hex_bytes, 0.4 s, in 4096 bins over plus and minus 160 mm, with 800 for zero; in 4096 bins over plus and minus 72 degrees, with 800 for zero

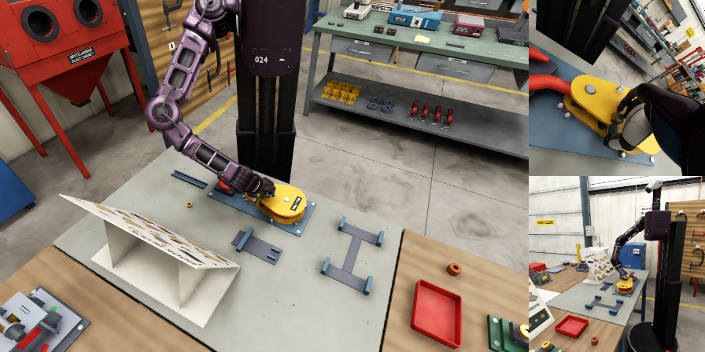R 5 728 618, 0 100 -1, 70 0 71, 15, tips 14 20 90, 14 59 92, 5 37 62, -8 34 55, -18 33 50. Base. Camera 787, 1 71 71, 100 -2 0

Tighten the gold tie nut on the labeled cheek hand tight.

7FF8017FD7F58013A8CF5800800800800800800800800800800800800800800800800800800
